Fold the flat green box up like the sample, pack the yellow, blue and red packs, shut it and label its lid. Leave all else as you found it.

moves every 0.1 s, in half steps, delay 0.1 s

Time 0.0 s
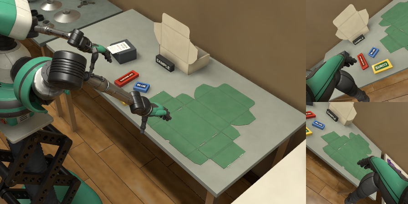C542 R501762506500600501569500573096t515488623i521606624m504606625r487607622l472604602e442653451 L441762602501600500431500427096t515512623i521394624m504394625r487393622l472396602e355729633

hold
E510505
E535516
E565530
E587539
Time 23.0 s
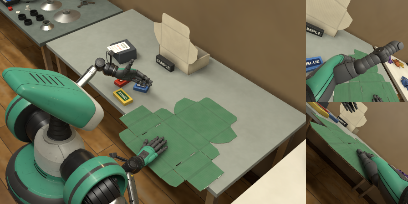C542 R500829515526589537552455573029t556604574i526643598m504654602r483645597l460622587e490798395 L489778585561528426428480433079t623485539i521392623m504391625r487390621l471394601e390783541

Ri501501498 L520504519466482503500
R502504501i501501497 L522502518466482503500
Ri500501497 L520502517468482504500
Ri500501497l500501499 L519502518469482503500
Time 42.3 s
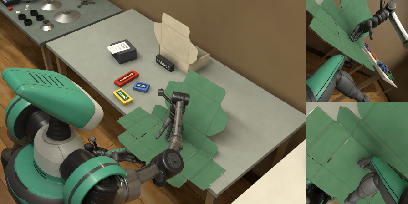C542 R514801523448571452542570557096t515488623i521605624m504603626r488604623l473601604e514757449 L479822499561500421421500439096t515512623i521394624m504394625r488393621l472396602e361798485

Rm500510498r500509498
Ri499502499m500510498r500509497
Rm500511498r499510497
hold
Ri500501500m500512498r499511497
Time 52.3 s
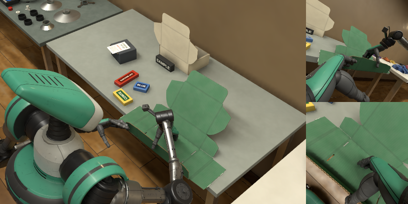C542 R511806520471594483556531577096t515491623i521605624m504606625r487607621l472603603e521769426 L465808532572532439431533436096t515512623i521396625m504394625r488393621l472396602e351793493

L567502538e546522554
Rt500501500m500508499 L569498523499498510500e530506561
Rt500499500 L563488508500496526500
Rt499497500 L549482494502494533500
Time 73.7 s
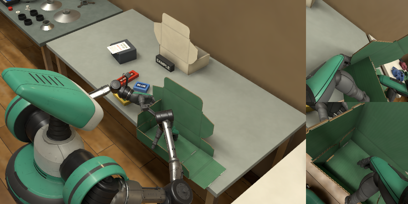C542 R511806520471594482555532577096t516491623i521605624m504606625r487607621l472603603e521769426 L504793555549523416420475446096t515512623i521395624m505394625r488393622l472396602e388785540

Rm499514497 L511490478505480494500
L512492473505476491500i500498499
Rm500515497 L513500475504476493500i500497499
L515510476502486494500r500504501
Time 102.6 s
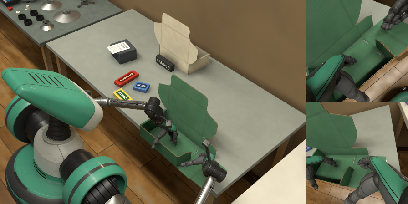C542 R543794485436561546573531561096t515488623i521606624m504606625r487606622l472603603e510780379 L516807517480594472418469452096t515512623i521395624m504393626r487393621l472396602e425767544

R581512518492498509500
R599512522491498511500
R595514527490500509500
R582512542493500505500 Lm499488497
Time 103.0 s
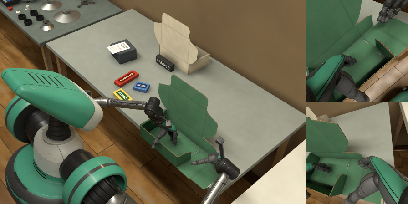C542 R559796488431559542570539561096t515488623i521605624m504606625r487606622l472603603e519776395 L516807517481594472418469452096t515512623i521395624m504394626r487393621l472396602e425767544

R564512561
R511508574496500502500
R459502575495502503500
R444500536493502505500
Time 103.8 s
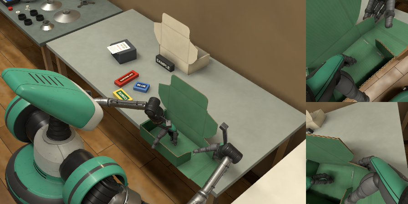C542 R553797500428557539568546558096t515488623i521606624m504607625r487607622l472603603e518778400 L516807517480594472418469452096t515512623i521395624m504394625r487393621l472396602e425767544

R428496508501498498500 Lm500488498
R446494531504498498500
R462496549505498497500i500496502
R476498569504498495500
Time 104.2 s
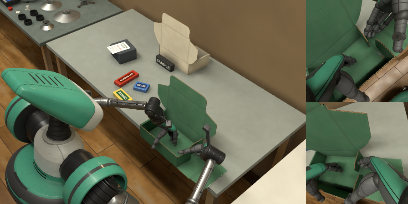C542 R539796502429558540568544559096t515488623i521607623m504606625r487607622l472603603e515782399 L516807517480594472418469452096t515512623i521395624m504393625r487393621l472396602e425767544

R485498574504500495500
R499498533i501499500
R511498481503500500500
R521494440507502498500i501502499
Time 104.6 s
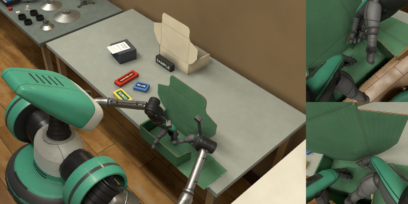C542 R536795512430559541569540560096t515488623i521603625m504606625r487607622l472603603e515782403 L516807517480594472418469452096t515512623i521395624m504393625r487393621l472396602e425767544

R526490422513504497500
R525488411518504497500
R521490406525506495500i500501500 Lm500489498
R511502408529510496500
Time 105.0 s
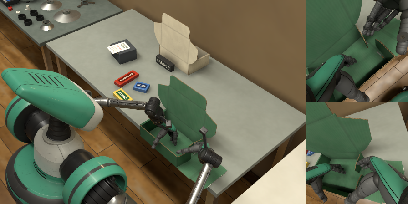C542 R541792494434556550572531562096t515488623i522605624m504606625r487607622l472603603e510783384 L516807517480594472418469452096t515512623i521395624m504393625r487393621l472396602e425767544

R498514412531514497500
R484530419531518497500
R475542424530522499500 Lm500489499
R472548427528524500500
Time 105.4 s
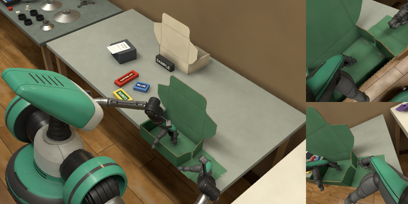C542 R539795476443545569580514558096t515488623i521605624m504606625r487607622l472603603e488787365 L516807517480594472418469452096t515512623i521395624m504393625r487393621l472396602e425767544

R471550429528522500500
R471550432527520502500
R473546439524520502500
R479536454520516501500 Lm499489499
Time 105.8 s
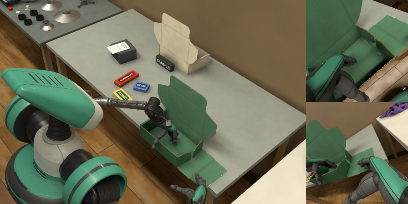C542 R534804461456529585589503545096t515488623i521605624m504606625r487607622l472603603e460792362 L516807517480594472418469452096t515512623i521395624m504393625r487393621l472396602e425767544

R486526470514510502500
R494514485507506501500
hold
hold
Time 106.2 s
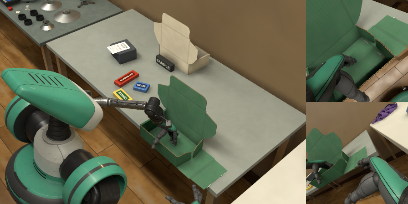C542 R531809455463521590592500538096t515488623i521605624m504606625r487607622l472603603e452792365 L516807517480594472418469452096t515512623i521395624m504393625r487393621l472396602e425767544

hold
hold
hold
hold
hold
Lm500489498
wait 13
Lm499489498
hold
hold
hold
hold
Lm499490498
hold
hold
hold
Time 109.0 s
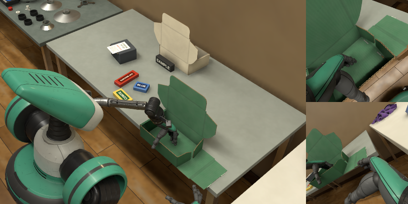C542 R531808455463521590592500538096t515488623i521605624m504606625r487607622l472603603e452793365 L516807517480594472418469452096t515512623i521395624m504393625r487393621l472396602e425767544

hold
hold
hold
Lm500490499
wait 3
R502524510504502501500 Lm499490500
R503546515507506504500
R502556520509510505500
R504552524507510504500e492516532
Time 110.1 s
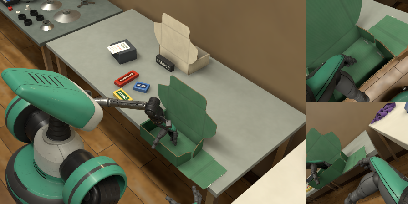C542 R531814457465517592593500536096t515488623i521605624m504606625r487607622l472603603e450796371 L516807517480594472418469452096t515512623i521395624m504394626r487393621l472396602e425767544

R518532538e518514523
R530504551e540514518
R525468536497494500500
R514438512496490499500 Lm500490498
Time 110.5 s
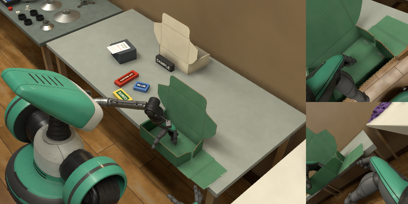C542 R535818465467514593594500533096t515488623i521605624m504606625r487607622l472603603e456798374 L516807517481594472418469452096t515512623i521395624m504394626r487393621l472396602e425767544

R513422503496486499500i500501500
R515424510497482497500
R505444528502480491500
R494470542506478487500
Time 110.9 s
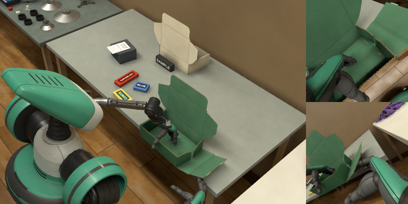C542 R537803467457517589590499544096t515488623i520605625m504606625r487607622l472603603e466795369 L516807517480594472418469452096t515512623i521395624m504393625r487393621l472396602e425767544

R504488545506478487500
R522496542502480488500
R535500539501482490500i501502499
R538502539501484490500
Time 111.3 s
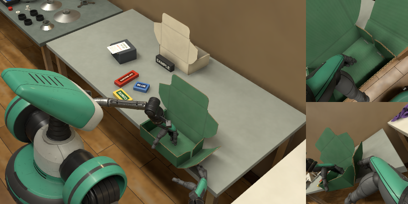C542 R538800475445519581581489557096t515488623i520605625m504606625r487607622l472603603e478797377 L516807517480594472418469452096t515512623i521395624m504394625r487393621l472396602e425767544

R545498546498486496500
R552496553496488499500i502505498
R555496556494488501500
R553496555493490502500i502507498
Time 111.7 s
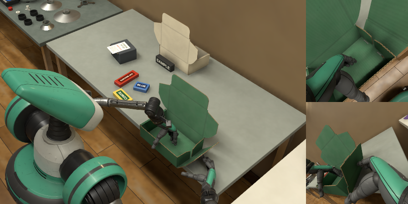C542 R548799485437521575574487566096t515488623i521602625m504606625r487607622l472603603e493796388 L516807517480594472418469452096t515512623i521395624m504394625r487393621l472396602e425767544

R546494548488498508500
R537492544482506516500i501506498
R531492541479508519500
R528490541479508519500
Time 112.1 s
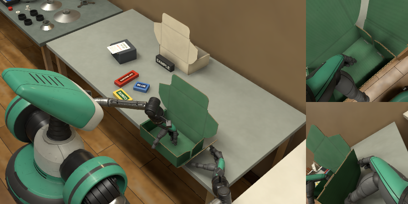C542 R557798495435523572574501567096t515488623i522609623m504606625r487607622l472603603e504791395 L516807517480594472418469452096t515512623i521395624m504394625r487393621l472396602e425767544

R514488540479504519500i499498501e535474511
R497486541482502519500i499497501
R484486541483496517500i499497501
R474486538486490514500t503501501
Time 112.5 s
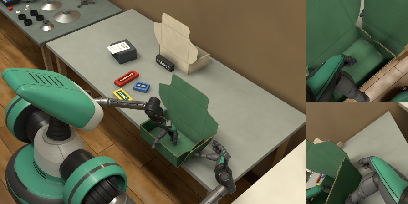C542 R558795503432524570574521565096t513487623i521607624m504606625r487607622l472603603e510786399 L516807517480594472418469452096t515512623i521395624m504394625r487393621l472396602e425767544

R470488530494484508500
R469490521500480500500
R481496513501486498500
R495500506i500499500
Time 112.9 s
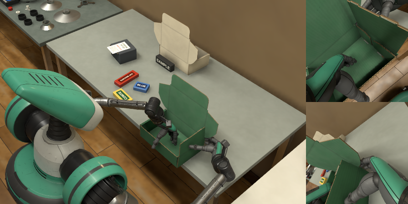C542 R551792509423524560564526572096t516488623i521607624m504607625r487607622l472603603e513785403 L516807517480594472418469452096t515512623i521395624m504394625r487393621l472396602e425767544

Lm499489499
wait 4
Rr501499500
hold
hold
Lm500489498
Rr500498501
Rm500499501
hold
hold
Rt500500499
